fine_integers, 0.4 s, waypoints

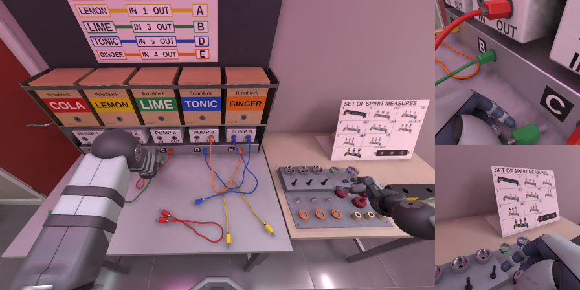R 409 -410 191, 52 37 -77, 57 -82 0, 17, tips 13 19 105, 12 60 105, 6 36 62, -8 34 56. L 648 295 14, 65 -35 -67, -27 -94 23, 16, tips 13 -19 104, 14 -58 105, 5 -36 62, -8 -34 55. Base. Head 0 45. Camera 133 -2 649, 71 0 -71, 0 -100 0
40870,-41001,19067,-26480,-8347,-9507,1701,1251,1851,10451,1247,6015,10512,559,3609,6167,-813,3411,5575,64829,29521,1417,25985,-2282,10673,1594,1282,-1860,10425,1355,-5779,10497,542,-3648,6239,-814,-3381,5536,0,0,0,12,7851

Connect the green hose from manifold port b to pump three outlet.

40950,-40980,19060,-26487,-8350,-9500,1631,1296,1853,10420,1275,5921,10516,557,3618,6187,-814,3405,5604,64784,29384,1031,25962,-2215,10531,830,1290,-2391,10428,1255,-5479,10496,540,-3653,6254,-790,-3382,5513,4,6,-1,13,7851
